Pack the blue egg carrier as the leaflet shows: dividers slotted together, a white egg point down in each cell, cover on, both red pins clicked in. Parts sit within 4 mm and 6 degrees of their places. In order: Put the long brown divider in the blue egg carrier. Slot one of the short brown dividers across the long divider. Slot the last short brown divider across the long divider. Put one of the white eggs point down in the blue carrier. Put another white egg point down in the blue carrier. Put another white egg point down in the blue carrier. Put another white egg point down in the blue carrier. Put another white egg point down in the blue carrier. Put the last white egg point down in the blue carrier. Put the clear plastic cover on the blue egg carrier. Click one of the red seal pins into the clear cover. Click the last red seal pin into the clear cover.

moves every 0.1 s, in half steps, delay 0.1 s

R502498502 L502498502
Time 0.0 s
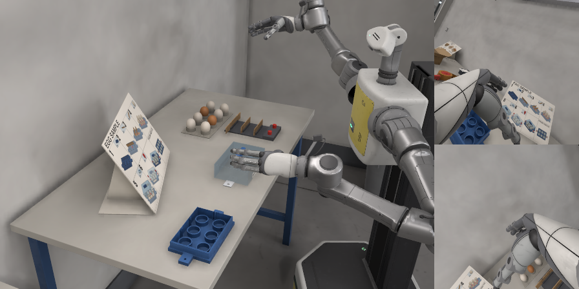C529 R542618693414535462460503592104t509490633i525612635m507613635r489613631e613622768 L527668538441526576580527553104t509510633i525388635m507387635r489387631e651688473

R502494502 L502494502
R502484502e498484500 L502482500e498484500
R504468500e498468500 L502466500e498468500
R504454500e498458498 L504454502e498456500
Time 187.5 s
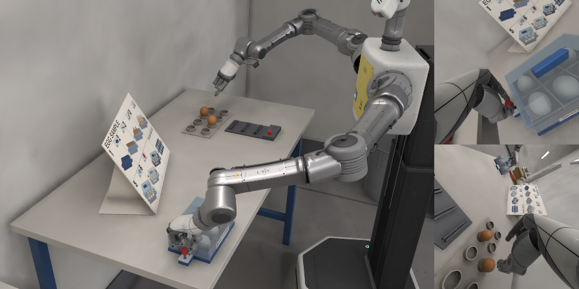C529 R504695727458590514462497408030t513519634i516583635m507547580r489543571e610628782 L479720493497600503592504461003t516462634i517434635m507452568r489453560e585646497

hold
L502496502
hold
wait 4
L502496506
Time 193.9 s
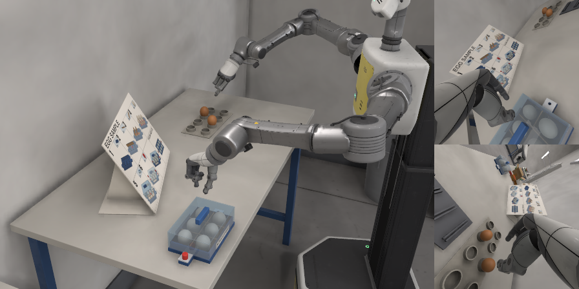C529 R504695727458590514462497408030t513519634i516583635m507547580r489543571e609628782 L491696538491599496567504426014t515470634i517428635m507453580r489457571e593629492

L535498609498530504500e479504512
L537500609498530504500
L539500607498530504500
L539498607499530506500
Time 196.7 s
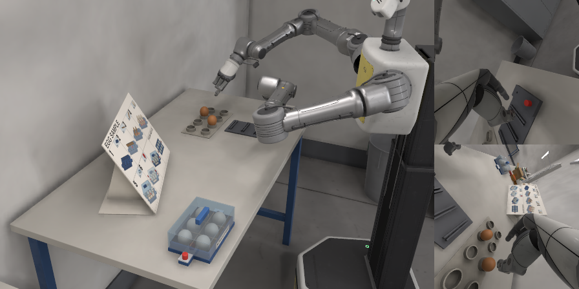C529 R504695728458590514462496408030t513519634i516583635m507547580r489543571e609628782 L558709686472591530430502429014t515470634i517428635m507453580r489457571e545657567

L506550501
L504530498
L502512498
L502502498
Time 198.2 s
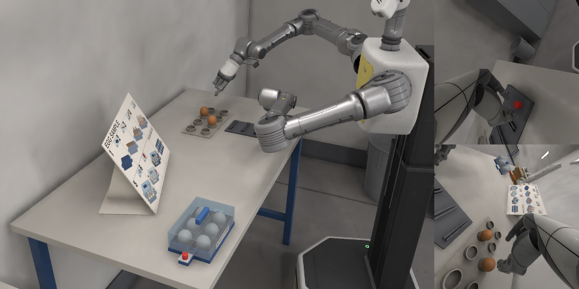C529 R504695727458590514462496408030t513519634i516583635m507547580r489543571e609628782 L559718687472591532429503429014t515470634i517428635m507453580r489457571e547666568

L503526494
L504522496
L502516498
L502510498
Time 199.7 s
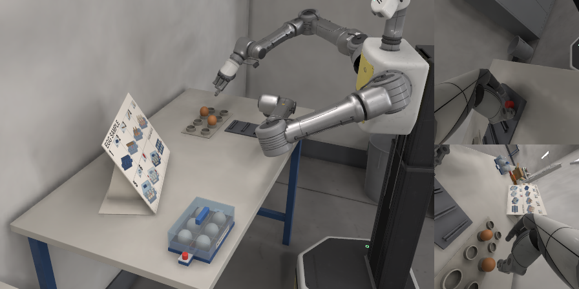C529 R504695727458590514462496408030t513519634i516583635m507547580r489543571e609628782 L559725686472591532429503430008t516467635i516433636m507453580r489457571e548670568

Lt501490497i502511497m500500497r500499497
Lt502484494i503516495r500500497
Lt502483494i503517494m500500496r500500497
Lt501483494m500500497r500500497
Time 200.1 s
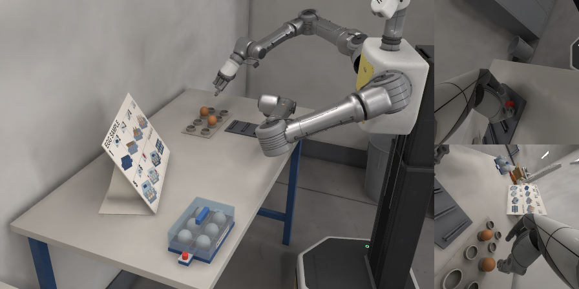C529 R504695727458590514462496408030t513519634i516583635m507547580r489543571e609628782 L559725686472591532429503430004t516464634i518435635m507453578r489456569e548670568

Lt502484495m500500497r500500497
L502500498t502484495m500500497r500500497
L502486498t502484495m500500497r500499497
L500468496t502484495m500500497r500499497
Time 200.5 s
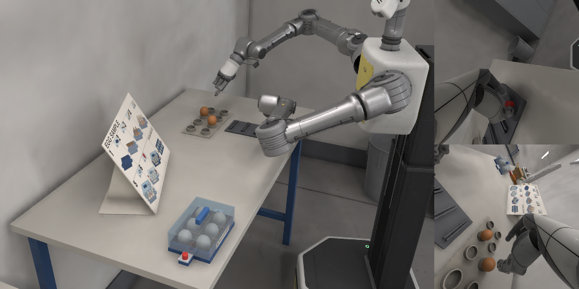C529 R504695727458590514462496408030t513519634i516583635m507547580r489543571e609628782 L559725686472591532429503430003t516463634i518436635m507453574r489456565e548670568

L496440494500498500500t501486496i501514496m500500497r500499497
L491420491500496500500t501492498i500509498m500500497r500499497
L478408482500490500500t501493498i500507498m500499497
L463408471500482500500t501491498i501509497r500498499
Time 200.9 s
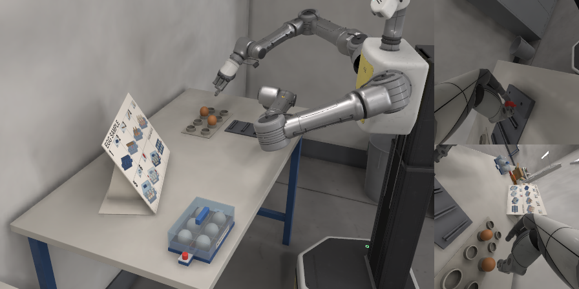C529 R504695727458590514462496408030t513519634i516583635m507547580r489543571e609628782 L558714686472591532430503429004t516464634i517435636m507453570r489455561e546663567

L446420456500476500500t502489497i502511496
L431438446500470500500t502487496i502512496
L424458436500466500500t502485495i502514495
L424472430500464500500t502483495i502515495
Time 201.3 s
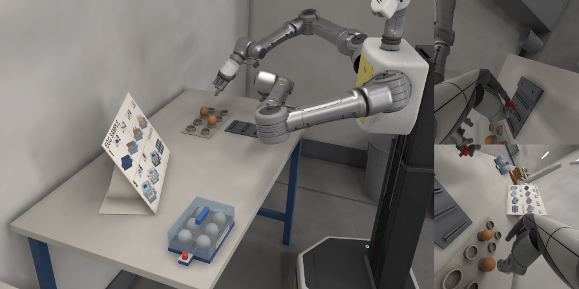C529 R504695727458590514462496408030t513519634i516583635m507547580r489543571e609628782 L546697677467591526443503418004t516464634i517436635m507452568r489453560e545653557

L424486426500464500500t502483494i503516494
L427494424500464502500t502485495i503514495
L431498421500462502500t502484494i503516494
L435498419500462502500t502484495
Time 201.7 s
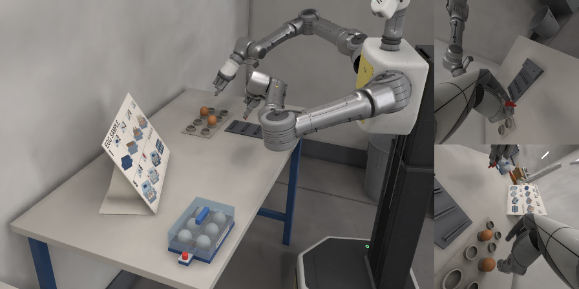C529 R504695727458590514462496408030t513519634i516583635m507547580r489543571e610628782 L532693664462591518463503407004t516464634i517436635m507452568r489453560e549651543

L441498417500462500500t502484495
L445500416498462500500t502484495
L451500414498462502500
L454500411498464502500
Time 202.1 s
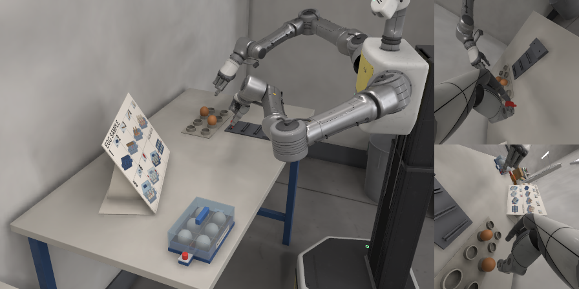C529 R504695727458590514462496408030t513519634i516583635m507547580r489543571e610628782 L516693644459591506494503400004t516464634i518436635m507452568r489453560e555653531

L458498411500464502500e530498453
L462498409500462500500
L468498408500462500500
L472500406498462502500
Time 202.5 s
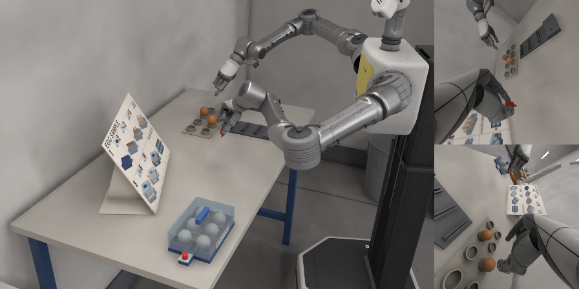C529 R504695727458590514462496408030t513519634i516583635m507547580r489543571e610628782 L507693624459591494521503402004t516464634i518436635m507452568r489453560e562652520

L476500404498464502500
L480498401500464500500
L484498399500462500500t502486495i501513495m500499499
L488498399498462500500t503484495i502515495
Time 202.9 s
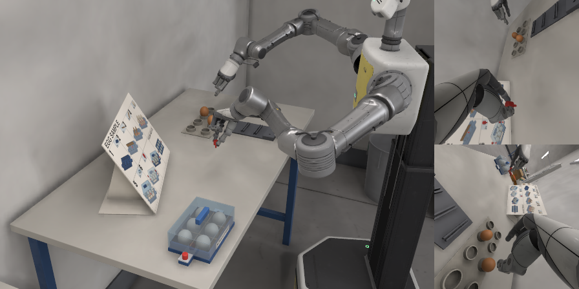C529 R504695727458590514462496408030t513519634i516583635m507547580r489543571e610628782 L501693603462591483547503412004t516464634i518436635m507452568r489453560e571652510

L493500396498462502500i502516494
L497500396498462502500e541482462
L503506393498464500500e545482462
L507514393498464500500t502486496i502514495
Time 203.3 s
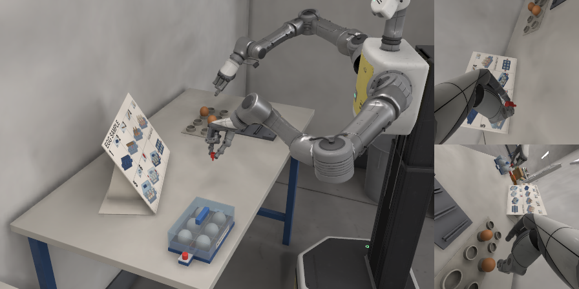C529 R504695727458590514462496408030t513519634i516583635m507547580r489543571e610629782 L499693584467591474567504426004t516464634i517436635m507451567r489453560e580650501

L509530395500464500500t503484495i503515495
L512544403500466500500i503516494
L513564419498472500500
L511580435498478500500
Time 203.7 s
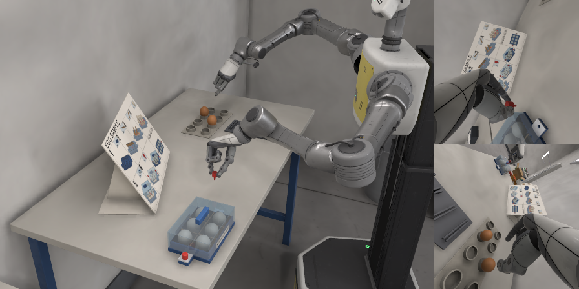C529 R504695727458590514462496408030t513519634i516583635m507547580r489543571e610628782 L501700559476591466586503448004t516464634i518436635m507451567r489453560e591649494

L507582461498486500500
L505574484498492500500t503486496i502513496
L504552496t502488496i501512496
L504528500t502493498i500507498
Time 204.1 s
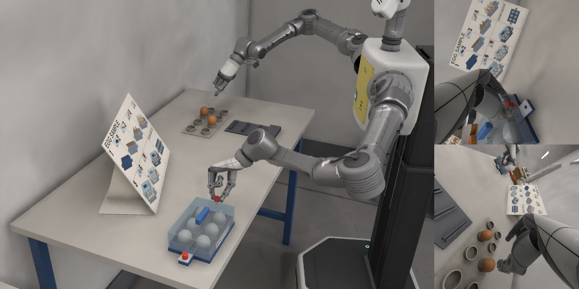C529 R504695727458590514462497408030t513519634i516583635m507547580r489543571e609629782 L502716549480591463591503459004t516464634i518436635m507451567r489453560e596657493

L504510502t502493499e496502502
Lt502493498m500501501r500501500e494498502
Lt502492498
hold
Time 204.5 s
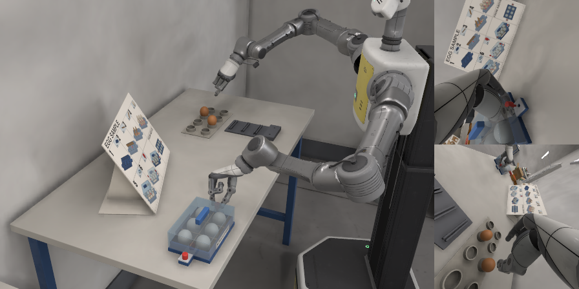C529 R504695727458590514462497408030t513519634i516583635m507547580r489543571e609628782 L503720549480591462591503459005t516464634i517435635m507451568r489453560e596659493

hold
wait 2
L500498502
hold
hold
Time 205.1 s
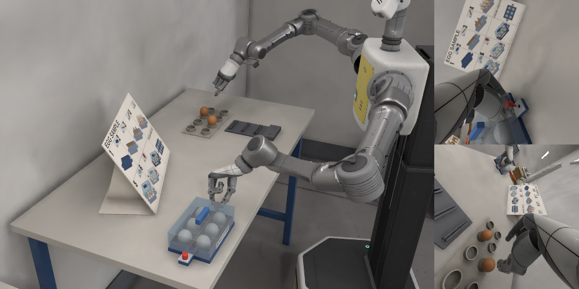C529 R504695727458590514462497408030t513519634i516583635m507547580r489543571e609628782 L502720549480591462591503459005t516464634i517435636m507452568r489454560e596659494

hold
L504500502502500498500t503488497i502512496m500500501r500500501
L504502502503500494500t503485495i502515494
L504502502503500494500t503484495i503516494m500499500
L504504502502500496500r500500499
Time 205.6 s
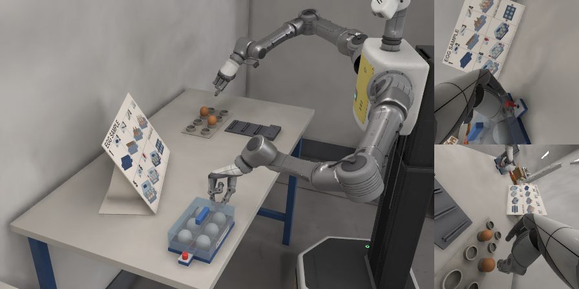C529 R504695727458590514462497408030t513519634i516583635m507547580r489543571e609629782 L503721549482591464591501459004t516464634i517436635m507452569r489454561e595659494

L502506502
L502506500
hold
hold
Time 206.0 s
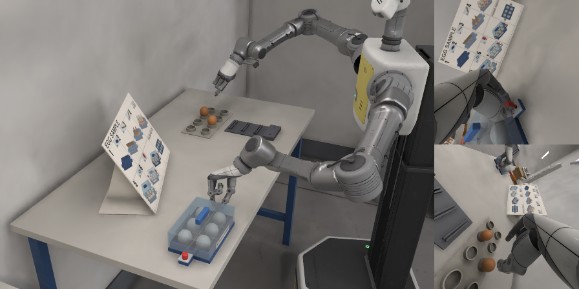C529 R504695727458590514462497408030t513519634i516583635m507547580r489543571e609629782 L503722550484592464591500459004t516464634i518436635m507451568r489454560e595659494

hold
hold
hold
L502506498
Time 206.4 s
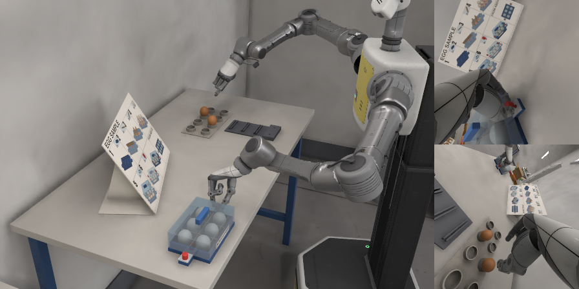C529 R504695727458590514462497408030t513519634i516583635m507547580r489543571e609629782 L503722550484592464591500459004t516464634i518436635m507451568r489454560e595659494

L502512498502498498500
L502518498t503482494i502517494m500500499r500499500
L502524498t504479492i503521492
L502524498t504476491i504524490
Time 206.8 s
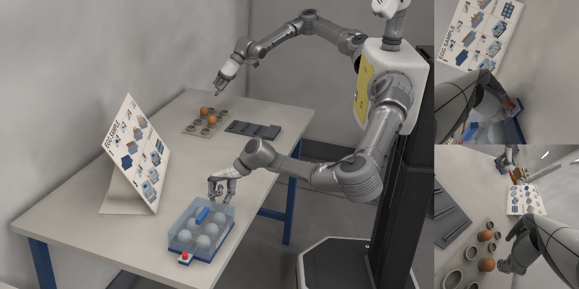C529 R504695727458590514462496408030t513519634i516583635m507547580r489543571e609628782 L503724549485592465592499460004t516463634i517436635m507451568r489454560e595660494

L502526498t505472489i505527488
L502524498t505469487i505530486
L504520498500500498500t504466485i504532484
L504512496t504465484
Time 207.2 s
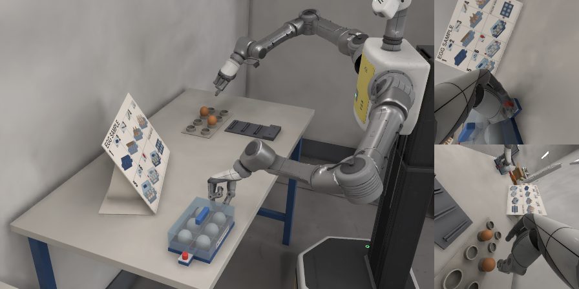C529 R504695727458589514462496408030t513519634i516583635m507547580r489543571e609629782 L503725550484592465591500460004t516464634i518437635m507451567r489453560e595662495

L502504496t504465484
L502500496t504466485
L502496496t504466485
Lt504467485i506531484
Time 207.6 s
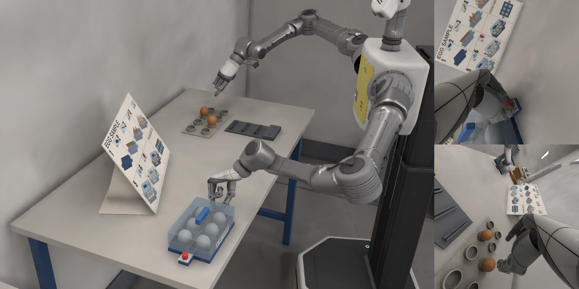C529 R504695727458590514462496408030t513519634i516583635m507547580r489543571e609629782 L503725550485592465591500460003t516464634i518437635m507451567r489453560e595661495

Lt504468486i506530485
Lt503472489i505527488
Lt504469487i506529486
Lt502476491i504522490
Lt501492498i502508498
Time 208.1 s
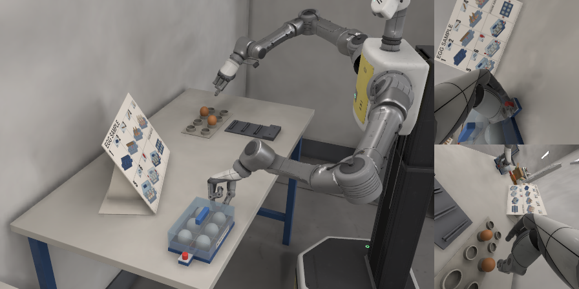C529 R504695727458590514462497408030t513519634i516583635m507547580r489543571e609628782 L503725549485592465591499460003t516463634i517437635m507451567r489453560e595661494

Lt500501500i500499500
hold
hold
Lt500501500i500500499
Lt500502500i500498500
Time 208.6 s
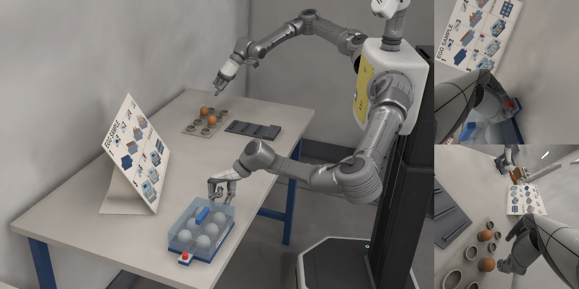C529 R504695727458590514462497408030t513519634i516583635m507547580r489543571e609628782 L503725549485592464591499460007t516466634i517434635m507451567r489453560e595661494

Lt499506500i499494500m500502503r500501503
Li499493500m500501505r500503506
Lt499503500i499496500m500501508r500503507
L502496500m500500507r500502507
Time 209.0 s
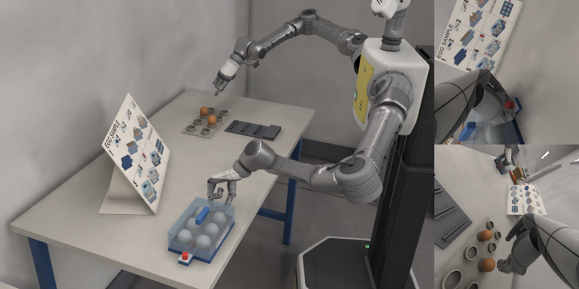C529 R504695727458590514462497408030t513519634i516583635m507547580r489543571e609628782 L503725549485592464592499460015t515471634i516428635m507453571r489455565e595661494

L502478500t500499500m500500503
L502456500i500501500m500500502r500500503
L502428502m499500502
L506410501r500500501
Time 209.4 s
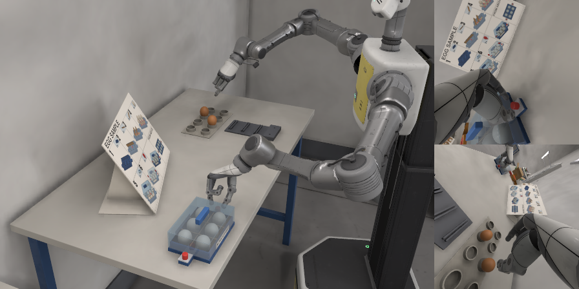C529 R504695727458590514462497408030t513519634i516583635m507547580r489543571e609628782 L503721549485592464591499460014t515471634i516428635m507453576r489457570e595658494

L514398501m500500502
L528400502m500500502e507430487
L547408504m500500502
L565420505
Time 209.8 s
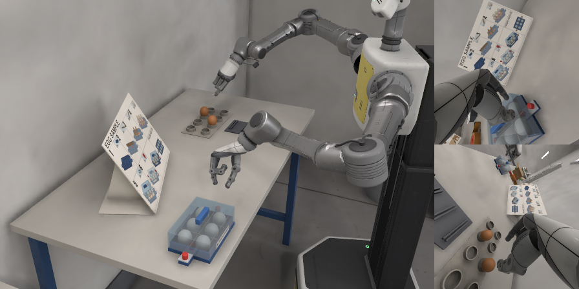C529 R504695727458590514462497408030t513519634i516583635m507547580r489543571e609628782 L507698550485592464591500459014t515470634i516428635m507453579r489457571e596645491

L577434506
L581448507
L567462504
L548474504
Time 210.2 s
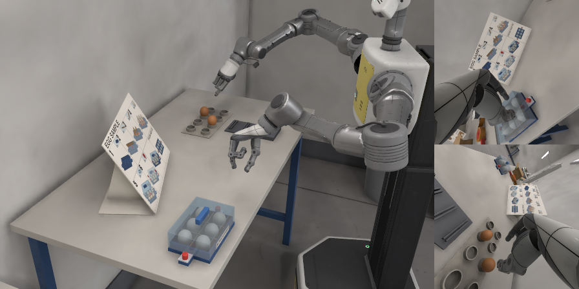C529 R504695727458590514462496408030t513519634i516583635m507547580r489543571e609628782 L522685551484592464591500459014t515470634i516428635m507453580r489457571e605632487

L529486506e508512497
L516492501e504548496
L510496497e502544496
Le498522498
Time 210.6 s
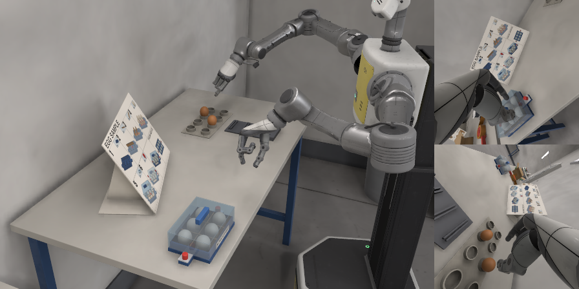C529 R504695727458590514462496408030t513519634i516583635m507547580r489543571e609629782 L528683552485592465591500459014t515470634i516428635m507453580r489457571e609632485

hold
hold
L502500500
hold
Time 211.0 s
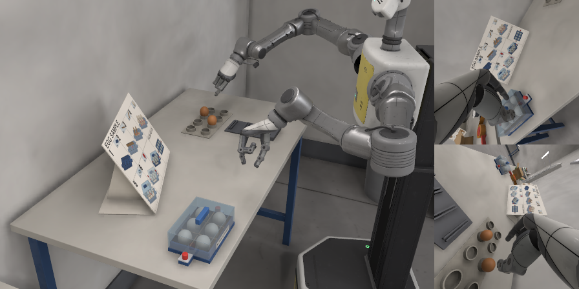C529 R504695727458590514462497408030t513519634i516583635m507547580r489543571e609628782 L528682552485592465591499460014t515470634i516428635m507453580r489457571e609634485

hold
hold
hold
hold
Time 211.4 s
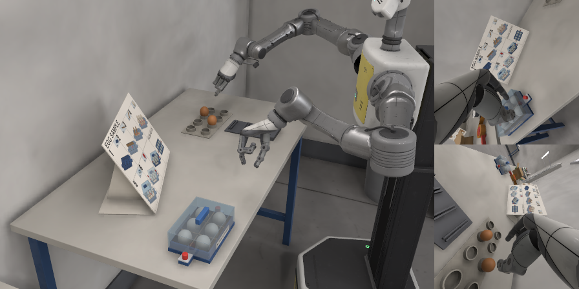C529 R504695727458590514462497408030t513519634i516583635m507547580r489543571e609628782 L528682551485592464591499460014t515470634i516428635m507453580r489457571e609634485

hold
hold
hold
hold
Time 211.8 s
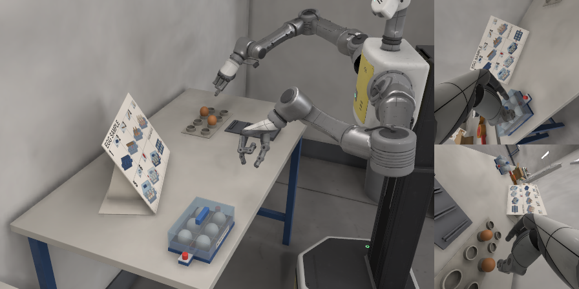C529 R504695727458590514462497408030t513519634i516583635m507547580r489543571e609628782 L528682551485592464591499460014t515470634i516428635m507453580r489457571e609634485

done
